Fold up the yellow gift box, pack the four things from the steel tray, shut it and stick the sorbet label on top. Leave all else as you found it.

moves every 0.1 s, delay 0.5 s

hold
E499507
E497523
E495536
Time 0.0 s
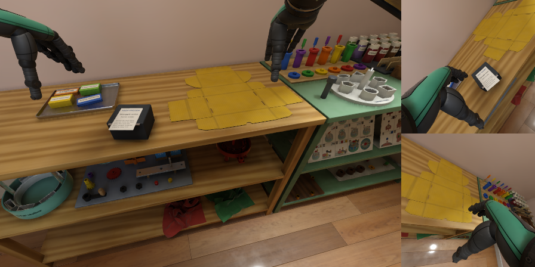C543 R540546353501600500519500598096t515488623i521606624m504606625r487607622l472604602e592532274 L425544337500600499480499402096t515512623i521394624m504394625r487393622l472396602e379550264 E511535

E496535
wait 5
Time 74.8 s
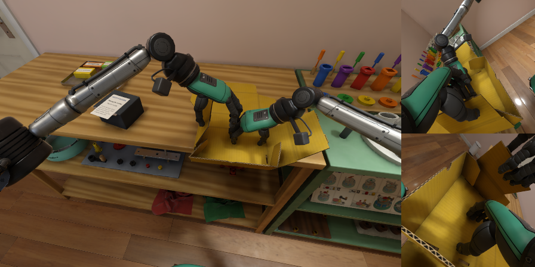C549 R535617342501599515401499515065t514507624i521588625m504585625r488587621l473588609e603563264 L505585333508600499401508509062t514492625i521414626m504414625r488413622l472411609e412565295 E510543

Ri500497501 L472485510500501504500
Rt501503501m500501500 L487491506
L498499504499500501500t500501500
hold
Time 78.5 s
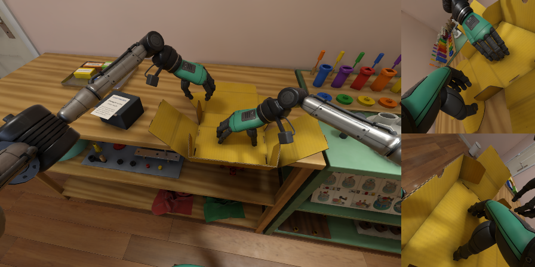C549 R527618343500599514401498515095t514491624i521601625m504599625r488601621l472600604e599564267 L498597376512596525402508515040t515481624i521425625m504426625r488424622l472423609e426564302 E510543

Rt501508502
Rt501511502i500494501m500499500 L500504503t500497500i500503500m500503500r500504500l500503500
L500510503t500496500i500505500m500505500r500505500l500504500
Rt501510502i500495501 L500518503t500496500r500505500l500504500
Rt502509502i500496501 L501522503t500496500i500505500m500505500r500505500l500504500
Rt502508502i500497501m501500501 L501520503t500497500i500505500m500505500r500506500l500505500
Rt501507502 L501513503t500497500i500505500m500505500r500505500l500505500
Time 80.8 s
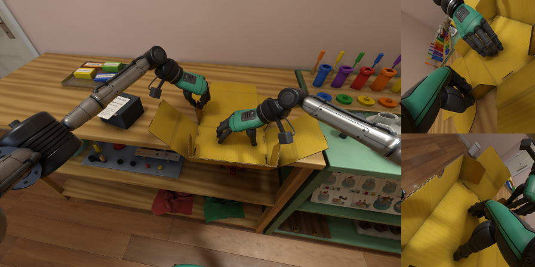C549 R527618343500599514401498515094t514491624i521601625m504599625r488601621l472600604e599564267 L498605375512596525402508515001t515464625i521448626m504448626r488448622l472447610e424567300 E510543

Rt501507502m500500501 L499501482513499498500m500509496r501506497
Ri499497501 L499503483515499498500
Rt501505501 L499505484515499498500t506467484
Rt501506501 L499506485515499498500
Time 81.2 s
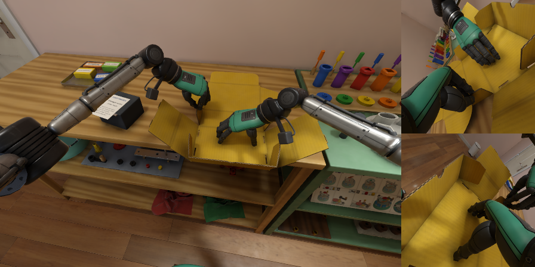C549 R527618343500599514401498516095t514491624i521601625m504599625r488601621l472600604e599564267 L498602368513595527402509515000t514463624i523451625m504450625r487450623l472451610e417569296 E510543

Rt501508502i500496501 L499508485515499498500
L500509485513498498500
Rt501507502i500497501 L500510486511499498500
Rt501506501i500498500 L500512486509499498500
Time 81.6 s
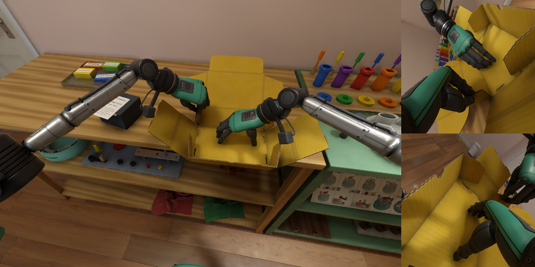C549 R527618343500599514401498515094t514491624i521601625m504599625r488601621l472600604e599564267 L498601361515588546402508516000t513464625i522452625m504451625r487451622l472451610e407572288 E510543

Ri500497500 L499514486508499498500
Rt502507502 L499515486505499499500
Rt502507502 L499515488503499500500t509467484i498513494m500507496r502508496
Rt502506502i500497501 L500515491
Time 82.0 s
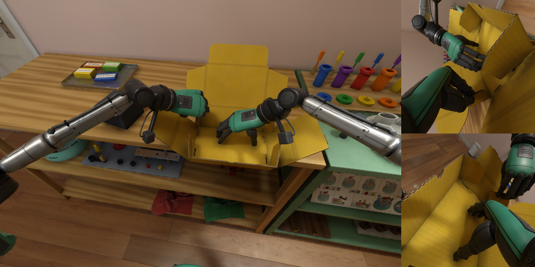C549 R527618343500599514401498515095t514490624i521601625m504599625r488601621l472600604e599564267 L498602356517575565402508516000t513464625i522452625m504451625r486451622l472451610e399574280 E510543

Ri500498501 L499514494
Rt502505501 L499511498
hold
hold
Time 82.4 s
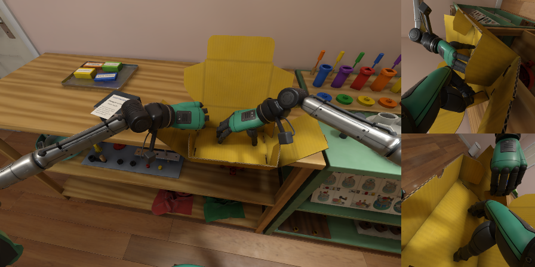C549 R527618343500599514401498515095t513490623i521601625m504599625r488601621l472600604e599564267 L497605351518565574402508516000t512464624i521452625m504451625r486450623l472451610e396576274 E510543

L499507502t511466484i500512495m502506498
Rt502504501m500501500 L499506503496500500500
L500501508489499500500
L500495513482499502500
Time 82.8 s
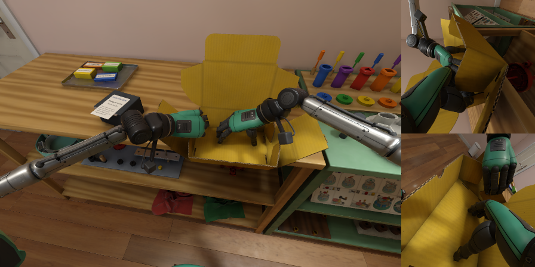C549 R527618343500599514401498515095t513490624i521601625m504599625r488601621l472600604e599564267 L497607349517564575402508516000t511464624i519453624m503451624r486451622l472451610e395576273 E510543

L501492516479499502500e512488526
R503521500 L501492517478500502500
L501492517478500502500t512466484m500507496
L502493516480500502500
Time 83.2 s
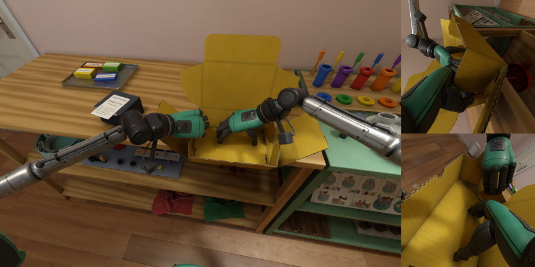C549 R527618343500599514401498515095t513490623i521601625m504599625r488601621l472600604e599564267 L497607349518566573402508516000t512464624i520452625m504451625r486450622l472451610e396575274 E510543

L502496511488499501500
L501499505495499500500
hold
hold
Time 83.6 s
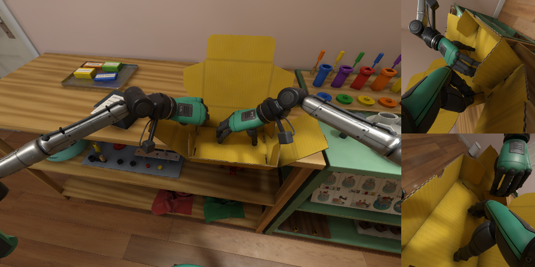C549 R527618343500599514401498515095t513490623i521602625m504599625r488601621l472600604e599564267 L497604353515583553401508514000t512464624i521452625m505451626r486450622l472451610e402571284 E510543

hold
L500498502t508478492i499507497m500504498r502505498
L500495502t501496499i500501500m500501500r500501500
L500493502t500501500i500499500m500499500r500499500l500499500
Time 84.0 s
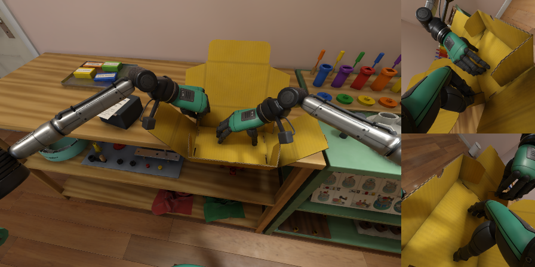C549 R527618343500599514401498515095t514490623i521602625m504599625r488601621l472600604e598564267 L498602355513590542401508513000t512464625i521452625m504451625r486450622l472451610e405570288 E510543

L501491506498500500500t500501500i500498501m500499500r500499499l500498500
L504487525494500500500t500501499m500498499r500497500l500497500
L509484546490501500500t500501499i500494501m500497499r500497500l500496500
L511482555488502501500t501506500i500488502m500490500r500493499l500489500
L511483553488502501500t502510500i500488500m500486500r501489499l500485500
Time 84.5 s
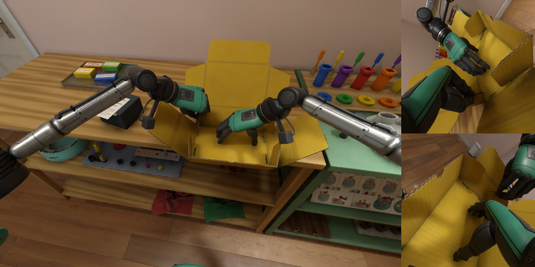C549 R527618343500599514401498515095t514490623i521602625m504599625r488601621l472600604e599564267 L498602355513590541401508513000t513465625i520452625m504450626r486449623l472451610e405570288 E510543

L508488537491501501500t502514500i501481501m500482500r500485499l500482500
Lt501512500i501482500r501483500l499484500
L500502506t501507500i501485499m500490500l500488500
Lt501502500i500492499r501493500
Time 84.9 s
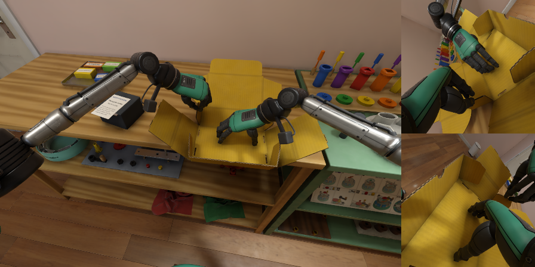C549 R527618343500599514401498515095t513490623i521602625m504599625r488601621l472600604e599564267 L500595366513594532401509513003t512467624i520451625m504448625r486446623l472447609e419566299 E510543

hold
L501502503t500499500
hold
L498499500
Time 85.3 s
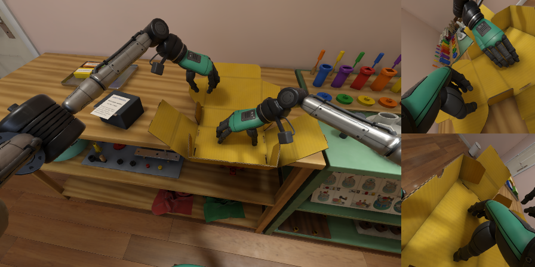C549 R527618343500599514401498515095t513490623i521602625m504599625r488601621l472600604e598564267 L503591377512597522401509514036t514481624i521431627m504429625r487429621l472427610e430560304 E510543

L493489492500500500500
L488483485
L486490483500501500500
L488505488500501500500
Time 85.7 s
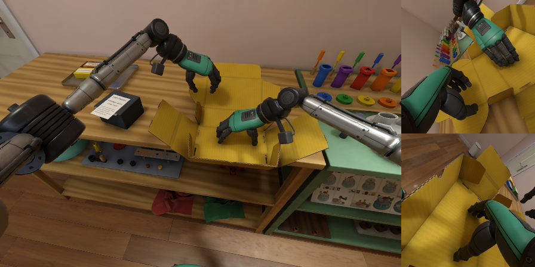C549 R527618343500599514401498515095t513490623i521602625m504599625r488601621l472600604e599564267 L503591377512597523401509514041t515481624i521426625m504426625r488425621l472423610e430560304 E510543

L495522500
L501531508500500501500
L503523508
hold
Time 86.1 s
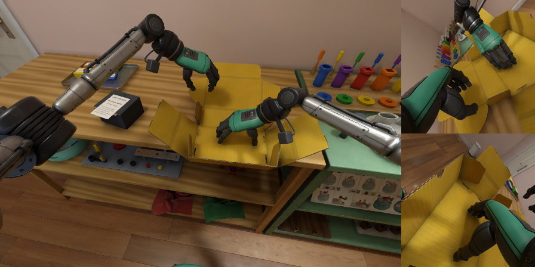C549 R527618343500599514401498515095t513490623i521602625m504599625r488601621l472600604e599564267 L499585372512596524401509514040t515481624i521426625m504426625r488425621l472423610e422561302 E510543

hold
hold
hold
L501502504
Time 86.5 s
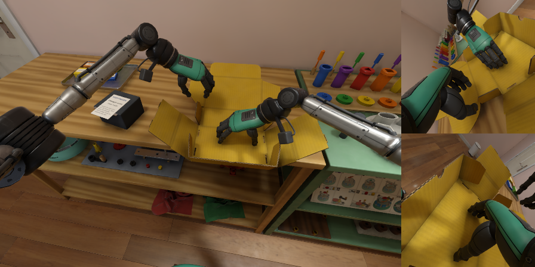C549 R527618343500599514401498515095t513490623i521602625m504599625r488601621l472600604e599564267 L497593371512596524401509515040t515481624i521426625m504426625r488425621l472423610e421564300 E510543

L502503505
hold
hold
hold
L506501502e500497501
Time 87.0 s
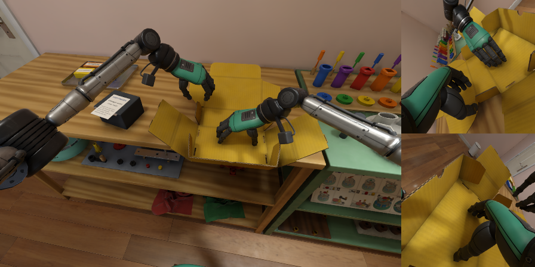C549 R527618343500599514401498515095t513490623i521602625m504599625r488601621l472600604e599564267 L497594371512596525401508515040t515481624i521426625m504426625r488425621l472423610e421564300 E510543

L511502501
L510502501
hold
L500502503500500499500
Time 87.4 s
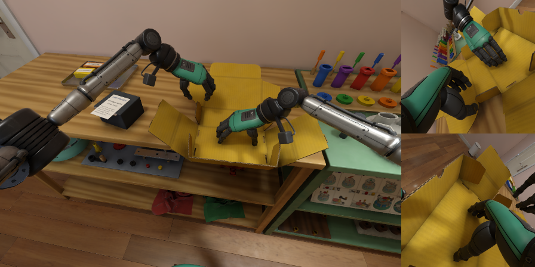C549 R527618343500599514401498515095t513490623i521602625m504599625r488601621l472600604e599564267 L498594372512596525401508515040t515481624i521426625m504426625r488425621l472423610e422564300 E510543

hold
hold
L501510503t500497500i500503500m500502500r500503500l500501500
L501518503t500495500i500505500m500505500r500505500l500503500
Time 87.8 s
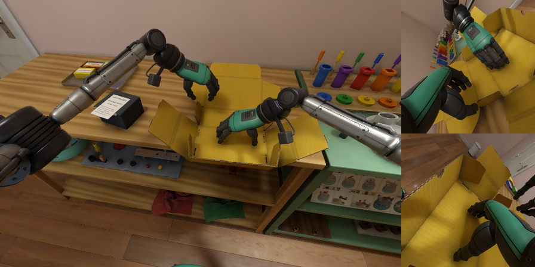C549 R527618343500599514401498515095t513490623i521602625m504599625r488601621l472600604e598564267 L501594371512596525401508515040t515481624i521426625m504426625r488425621l472423610e423564301 E510543

L500522503t500495500i500505500
L500520504t500495500i500505500m500505500r500505500l500503500
L500515503t500496500i500505500m500505500r500505500l500504500
L501508503t500496500i500505500m500505500r500505500
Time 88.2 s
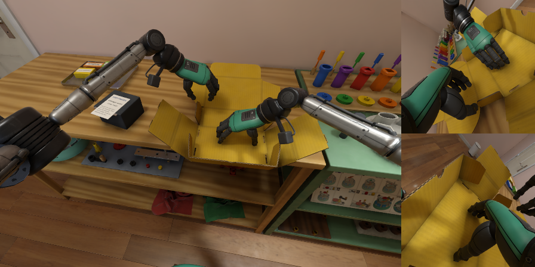C549 R527618343500599514401498515095t513490623i521602625m504599625r488601621l472600604e599564267 L501595371513596525402509515039t515481624i521426625m504426625r488425621l472423610e423564301 E510543

Lt500496500i500505500m500505500r500505500l500504500
L501503503t500495500i500505500m500505500r500505500l500505500
L500504503t500495500i500505500m500505500r500505500l500505500
Lt500495500i500506500m500505500r500505500l500506500
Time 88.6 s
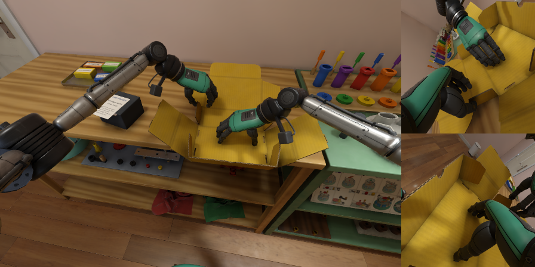C549 R527618343500599514401498515095t513490623i521602625m504599625r488601621l472600604e599564267 L501602371513596525402509515027t515475624i521433625m504432625r488432621l472427610e423567299 E510543

L500504503t500495500i500506500m500505500r500505500l500506499
Lt500495500i500506500m500505500r500505500l500507499
L501504503t500495500i500506500m500505500r500505500l501506500
Lt500495500i500506500m500505500r500505500l501505500
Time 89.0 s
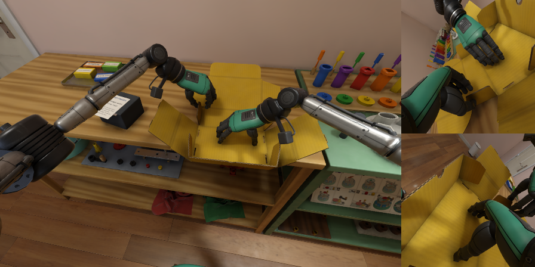C549 R527618343500599514401498515095t513490623i521602625m504599625r488601621l472600604e599564267 L501603371513596525402509515016t515470625i521439626m504438625r488438621l472432610e423567299 E510543

L500501499t500495500m500505500r500505500l500505500
L498498494t500498499m501500500r500505500l500507500
L497497489501500500500t502486494i500508496m501502498r500506500l500508500
L497498486504500500500t504474488i499514493m501505496
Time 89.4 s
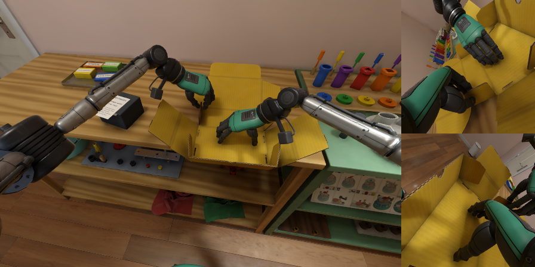C549 R527618343500599514401498515095t513490623i521602625m504599625r488601621l472600604e599564267 L501603371513596525402509515004t515465625i521446626m504444625r488444622l472440609e423568299 E510543

L497500484509500499500t505467483i498518491m500508496
L497501485513499498500t504469485m500508496
L498502486515499498500t504471485i497519491
L498503486516499498500
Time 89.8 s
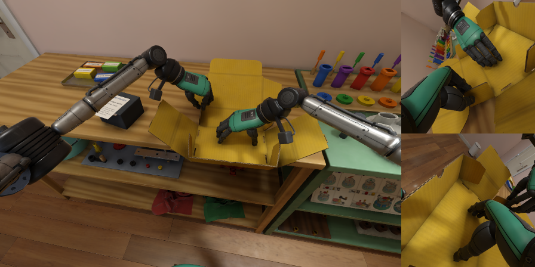C549 R527618343500599514401498515096t513490623i521602625m504599625r488601621l472600604e599564267 L500602368513596526402509515000t515463624i521449626m504447625r488450622l472447609e420568298 E510543

L498505487516499498500t505471485
L499506487516498498500i497520490e478502480
L499507487514499498500
L498508487512499498500
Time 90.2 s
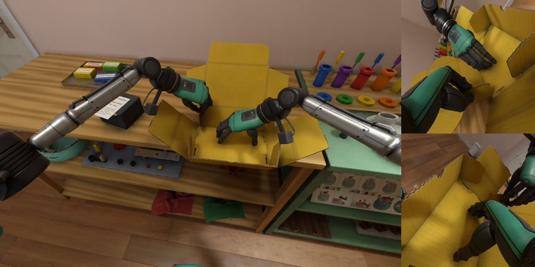C549 R527618343500599514401498515096t513490623i521602625m504599625r488601621l472600604e599564267 L499602362514589542402509515000t515460623i522448626m504447624r488453622l473451609e410571290 E510543

L498510487510499499500
L498512486508499499500
L498514487505500499500
L498515488503500500500
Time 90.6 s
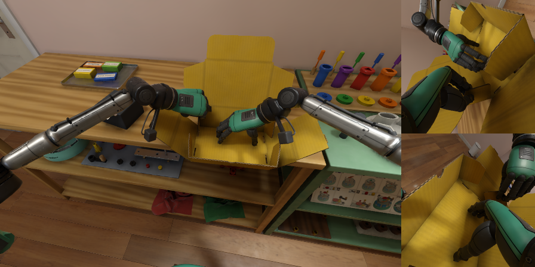C549 R527618343500599514401498515096t513490623i521602625m504599625r488601621l472600604e599564267 L498603357516576563401509515000t515459623i521448626m504447624r487452622l473451609e400572282 E510543

L498516491
L499517493
L499515497
hold
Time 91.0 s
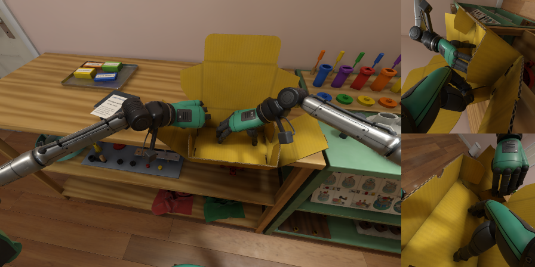C549 R527618343500599514401498515096t513490623i521602625m504599624r488601621l472600604e598564267 L497604352518565574402509516000t515460623i520448626m504447625r487452621l473451609e396574275 E510543

hold
R501500501499508500500i500498501m500501501
R502497499499516501500t502502501i500499500m500502501r500501500l500501500
R501489499500521502500t502500501i500501500m500502501r500502500l500502499 Lt504469484i499520491m501509496
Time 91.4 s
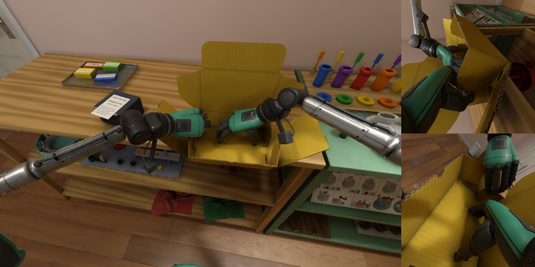C549 R527618343500599514401498515096t513490623i521602625m504600624r488601621l472600604e598564268 L497606349518562576402509516000t516460624i520448626m504447625r487453621l473451609e394575273 E510543

R500481497500521503500t501498500m500502500r500503500
R498473496500520503500
R497474495500520503500
R497475494500520503500
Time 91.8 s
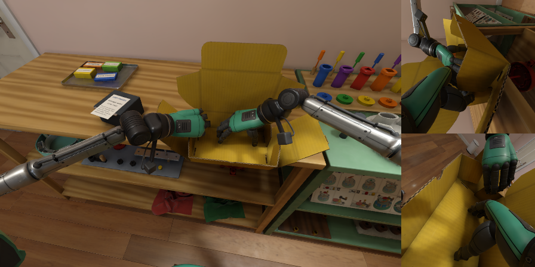C549 R527617342501599513403498526093t514493624i521601626m504601625r488601621l472601604e601564265 L497606348518562576402509516000t516460624i520448626m504447625r487453620l473451609e394575272 E510543

R497476492500521503500
R496477490500521503500
R494478488501520503500
R494480486500520503500
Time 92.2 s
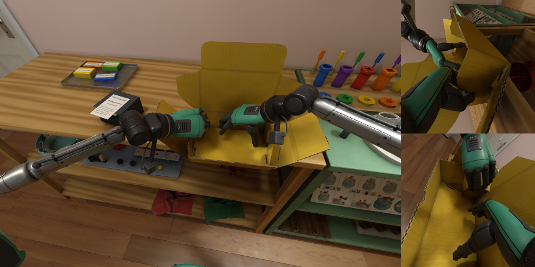C549 R527608340501599513415493552096t515491624i521603625m504603625r488604621l472602603e606561261 L497606348518562576402509516000t516460624i522448626m505447625r487453620l473451609e394575272 E510543

R494483483500520503500
R493488480500521503500
R492492479500521503500
R491501479500520503500e494507503
